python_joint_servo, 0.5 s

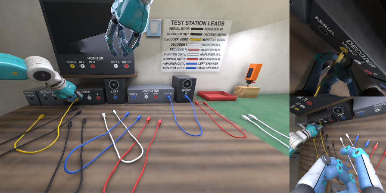R joints 104 34 -76 103 -107 60 56, 477 71 1084, 47 45 -76, -55 -52 -66, 0, tips 0 16 98, 15 0 123, 0 -16 73, -15 0 123. L joints 59 60 -65 84 -131 50 52, 647 363 869, 65 3 -76, 76 3 65, 0, tips 0 -16 97, 10 0 122, 0 16 73, -10 0 122. Torso joints 426. Base. Head 0 20. Camera 170 0 1059, 94 0 -34, 0 -100 0
right.servo_j([1.811, 0.597, -1.328, 1.794, -1.871, 1.052, 0.979])
right.gripper.move(0.000)
right.move_thumb(0.000, 0.016, 0.098)
right.move_index(0.015, 0.000, 0.123)
right.move_middle(0.000, -0.016, 0.073)
right.move_ring(-0.015, 0.000, 0.123)
left.servo_j([1.034, 1.040, -1.136, 1.462, -2.285, 0.868, 0.912])
left.gripper.move(0.000)
left.move_thumb(0.000, -0.016, 0.097)
left.move_index(0.010, 0.000, 0.122)
left.move_middle(0.000, 0.016, 0.073)
left.move_ring(-0.010, 0.000, 0.122)
torso.move(0.426)
base.move(0.000, 0.000, 0.000)
head.move(0.002, 0.352)

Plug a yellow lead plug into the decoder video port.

right.servo_j([1.809, 0.596, -1.329, 1.790, -1.869, 1.050, 0.975])
right.move_thumb(0.000, 0.024, 0.085)
right.move_middle(0.000, -0.017, 0.080)
left.servo_j([1.046, 1.012, -1.136, 1.407, -2.276, 0.851, 0.886])
left.move_thumb(0.000, -0.023, 0.085)
left.move_index(-0.008, 0.000, 0.111)
left.move_middle(0.000, 0.017, 0.079)
left.move_ring(0.008, 0.000, 0.111)
